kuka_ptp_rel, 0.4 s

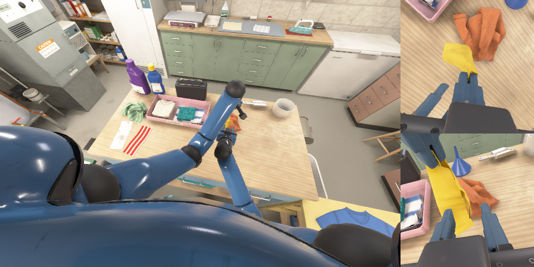R joints -34 -3 113 -42 -60 44, 552 -52 214, 90 -9 -44, -10 -99 0, 40. L joints -29 36 93 -10 -112 56, 604 -30 291, 33 0 -95, 51 -84 18, 2. Torso joints 839. Base. Camera 98 15 850, 52 11 -85, 21 -98 0

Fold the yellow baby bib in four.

R: PTP_REL {A1 2.40, A2 1.76, A3 -4.00, A4 1.22, A5 3.43, A6 -0.67}
R: GRIP(36.2)
L: GRIP(0.0)
